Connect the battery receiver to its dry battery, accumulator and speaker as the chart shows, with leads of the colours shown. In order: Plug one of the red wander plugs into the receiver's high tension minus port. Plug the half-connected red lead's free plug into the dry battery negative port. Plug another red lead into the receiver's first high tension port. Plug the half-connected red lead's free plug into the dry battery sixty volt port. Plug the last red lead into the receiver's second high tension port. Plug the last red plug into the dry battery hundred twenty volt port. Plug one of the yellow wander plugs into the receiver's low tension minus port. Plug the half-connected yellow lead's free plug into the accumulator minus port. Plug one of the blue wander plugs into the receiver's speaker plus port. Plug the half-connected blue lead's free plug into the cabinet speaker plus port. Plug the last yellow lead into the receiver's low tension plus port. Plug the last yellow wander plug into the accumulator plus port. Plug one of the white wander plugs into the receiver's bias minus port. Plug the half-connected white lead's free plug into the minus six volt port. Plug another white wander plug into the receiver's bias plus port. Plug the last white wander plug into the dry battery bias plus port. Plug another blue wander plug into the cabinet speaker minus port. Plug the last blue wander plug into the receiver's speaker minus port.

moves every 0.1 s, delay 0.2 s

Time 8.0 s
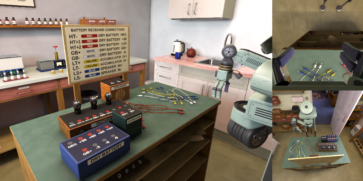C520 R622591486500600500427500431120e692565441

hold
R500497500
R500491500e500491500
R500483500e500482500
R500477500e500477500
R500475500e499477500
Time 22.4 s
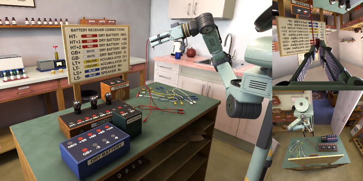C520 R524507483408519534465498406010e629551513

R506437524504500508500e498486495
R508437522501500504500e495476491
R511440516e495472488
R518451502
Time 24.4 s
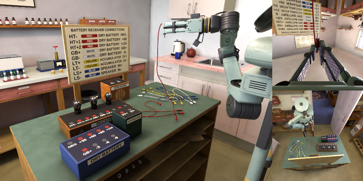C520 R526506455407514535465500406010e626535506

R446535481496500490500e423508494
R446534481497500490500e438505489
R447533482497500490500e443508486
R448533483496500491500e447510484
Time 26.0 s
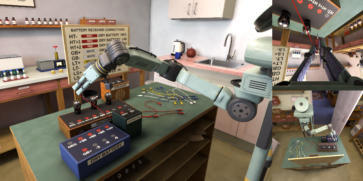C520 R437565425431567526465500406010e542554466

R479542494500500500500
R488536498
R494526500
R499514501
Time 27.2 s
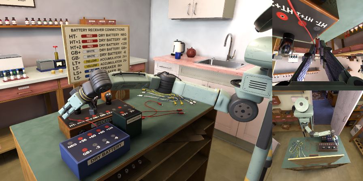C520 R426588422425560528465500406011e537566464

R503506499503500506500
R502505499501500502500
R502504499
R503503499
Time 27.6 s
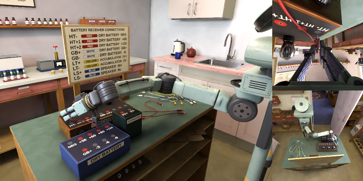C520 R427590421421553530465500406011e539568467

R502504499
R499502500
R499502500
hold
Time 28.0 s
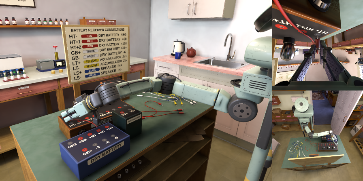C520 R428590421421553530465500406011e539569468

hold
R502501499
R505500498
R506500498498500495500
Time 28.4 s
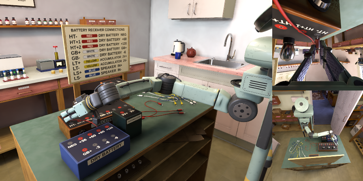C520 R428590421420552530465500406011e539569468

R506500498496500489500e499492495
R504500498495500486500
R504500499495500484500
R503501499494500484500
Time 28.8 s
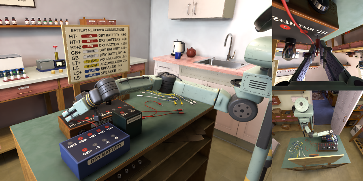C520 R430589420429566526465500406011e538566466

R502501499494500484500
R501501500494500483500
R500502500494500484490
R499506501496500490500
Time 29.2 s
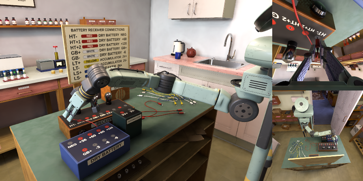C520 R431589420446582520465500406011e535564457

R498510501498500495500
R498510501
hold
hold
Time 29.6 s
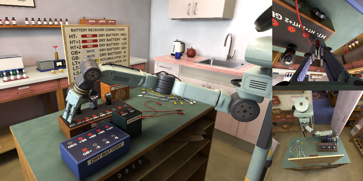C520 R430591420454587517465500406010e534564452

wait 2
R498510501499500496500
R497514501497500492500
R497516501498500493500
R498517500
hold
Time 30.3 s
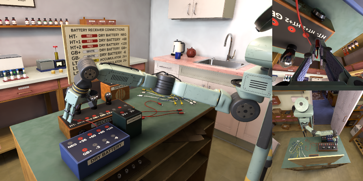C520 R430592421459590514465499406010e533564447

hold
R500509500500500500500
R500505500501500502506
R501502500501500502500
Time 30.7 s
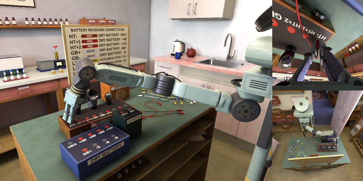C520 R430592421459590515465500406010e533564448

R500499500501500501500
hold
hold
hold
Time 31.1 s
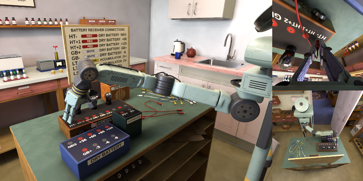C520 R430592420457589516465500406010e533564449

hold
R500498500
hold
hold
R500498500500500501510
R500498500500500501508e502496503
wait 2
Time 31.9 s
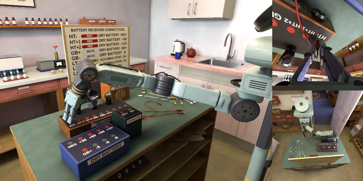C520 R430592420457589516465500406012e533563450

hold
hold
hold
hold
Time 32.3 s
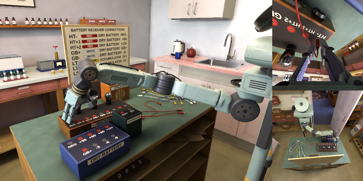C520 R430591420457589516465500406019e534563450

hold
R500501500
hold
R500501500
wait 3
R506493497500500500506
R513485495
R520476493
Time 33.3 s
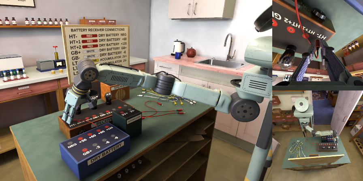C520 R430592420457589516465500406019e534563451

R525469491
R528463491500498498500
R530462494501496495500e508479503
R534474508501493492500e511483515
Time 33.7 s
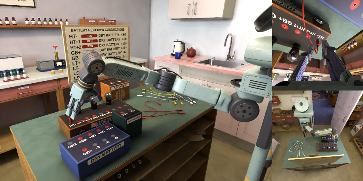C520 R439580417457589516466500406025e536557455

R538488522501490490500e515491530
R540500531501489490500
R541507531501490490500
R541509532500490490500e523500540
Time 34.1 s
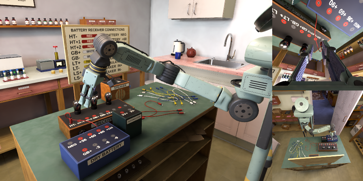C520 R457571424466593512480505402025e542553467

R541509532500489490500e531490540
R542509532500489490500e532491537
R542511532499490490500e529499534
R540512532499490490500e533497532
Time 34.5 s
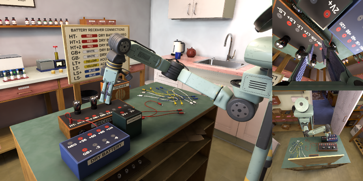C520 R473575436475597509494508400025e555552484

R541513532498489490500e533500530
R540513531498489491500e534499527
R539516531498490491500e535500525
R535516527498491492500e529504521
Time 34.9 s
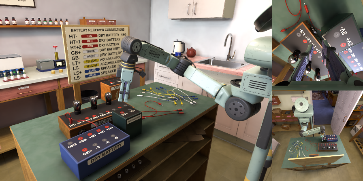C520 R491580450487599504511506401025e569552498

R528515521498492493500e525503516
R521514517499494494500e522498511
R514511511499496496500e514498506
R507506505499497498500e507500503
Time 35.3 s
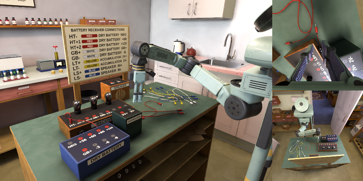C520 R506587461498600501525501403025e581552505

R502502502
hold
hold
R498519498500497499500
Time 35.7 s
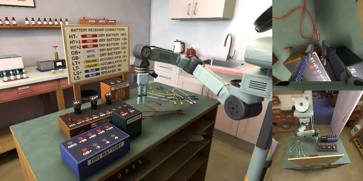C520 R508589463500600500527500404025e583552506

R497538496500493500500
R497545496500492500500e498521506
R498541496500492500500
R499525497
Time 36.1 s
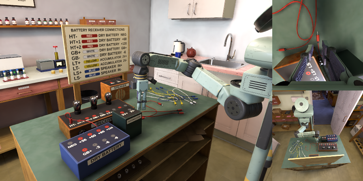C520 R507602461500600500535500406025e582559508

hold
hold
hold
hold
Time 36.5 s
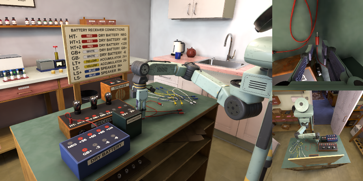C520 R506608461500600500539500408025e581562509

hold
R500504500500500500493
R500508501
R500511501
R500511500
R500508500
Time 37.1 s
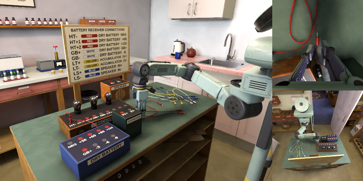C520 R506611461500600500539500408018e581564509

R500505500
hold
hold
R500500500500500500482
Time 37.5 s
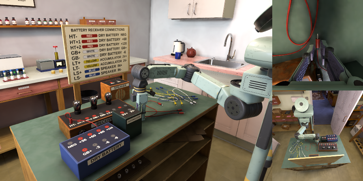C520 R506614461500600500539500408018e582565509

hold
hold
hold
hold
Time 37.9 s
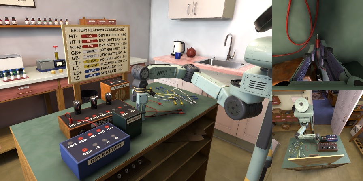C520 R506614461500600500539500408011e582565509

hold
hold
hold
R505491495
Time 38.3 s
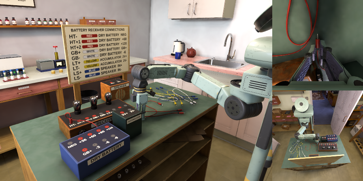C520 R506614461500600500539500408010e582565509

R511481488501500501500
R512470483502501505500e507479498
R509461479502504509500e508475497
R498452478502506513500e504472493
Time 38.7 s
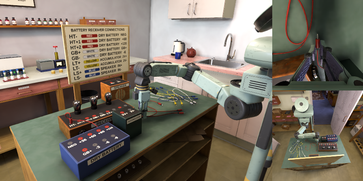C520 R510606456497600502538503408010e583561509

R485448478503508517500e499470489
R474452475503509519500e491471484
R467457471502509519500e480481482
R460465467502508518500e469490478
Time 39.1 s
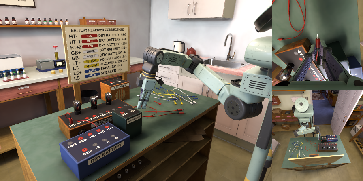C520 R503582445470595508523516404010e583548504

R455472464501508518500e461498474
R454475463501509517500e459500470
R455475463500508516500e462496466
R455475464500507514500e463499463
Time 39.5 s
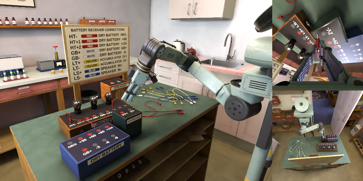C520 R484570429449585515506521402010e566545492

R455473464499507513500e466497460
R456473465499507512500e470496458
R457470465499507512500e470499454
R457470466498507511500
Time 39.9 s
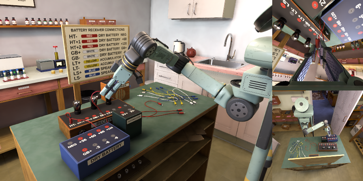C520 R467559415438576519493519402010e552543474

R457470467498507510500e477498446
R458470467498507508500e480499440
R457473466498507507500
R460484468499506506500
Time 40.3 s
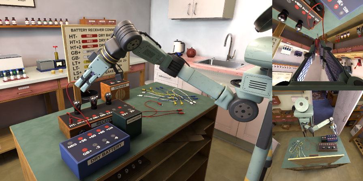C520 R449545400431569524480514403010e541542449

R462494469499505506500
R464505472498505505500
R468521475498505504500
R474535478498506503500
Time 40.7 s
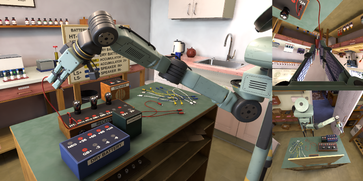C520 R431542385429565528469508405010e539542420

R486547488498507502500
R498555497497507501500e486524526
R510559509497507500500
R519557515496507498507
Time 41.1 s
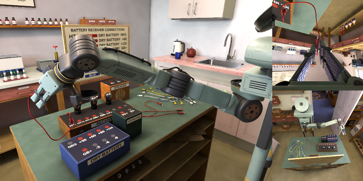C520 R426560380430563533461504408010e536551413

R523549516496506497500
R521541515497506496500
R514532511498505497500e497512517
R508527506499503498500e498509510
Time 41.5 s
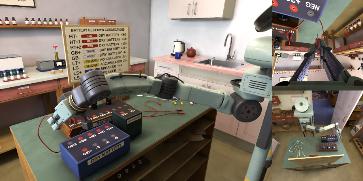C520 R436582386435567536452500412010e532561432

R503515503
R501506501500501499500
hold
hold
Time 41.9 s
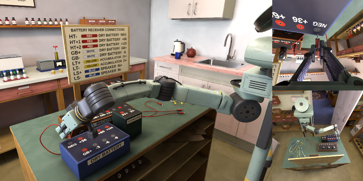C520 R437588388437568537450500414010e531563434

hold
R501501500503499504500
R502502500505499509500
R502503499506500511500
